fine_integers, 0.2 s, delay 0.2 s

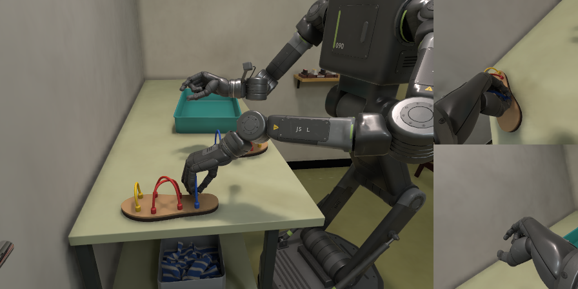R 539 -136 220, 92 13 -36, 30 -83 47, 15, tips 15 25 125, 15 68 125, 6 43 74, -10 40 66, -22 39 59. L 577 131 40, 17 -4 -99, -93 33 -17, 0, tips 15 -41 123, 22 -59 126, 3 -54 125, -12 -49 121, -27 -52 110. Base. Camera 722 735 454, -28 -86 -42, -95 31 1
53938,-13618,22028,22903,7992,16366,1550,1524,2521,12456,1515,6798,12519,585,4343,7383,-965,4030,6598,-2156,3926,5926,57718,13059,3995,-17488,24644,-1965,0,1478,-4137,12256,2201,-5901,12596,318,-5351,12453,-1227,-4942,12146,-2716,-5158,10954,0,0,0

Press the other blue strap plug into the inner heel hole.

54123,-13585,21980,22904,7992,16364,1549,1536,2513,12459,1496,6766,12511,570,4368,7401,-967,4043,6602,-2123,3856,5843,57629,13094,3261,-17561,24743,-1848,0,1735,-5774,11590,2042,-4513,12098,396,-4814,12229,-1227,-4935,12147,-2762,-5132,10949,4,-1,-3
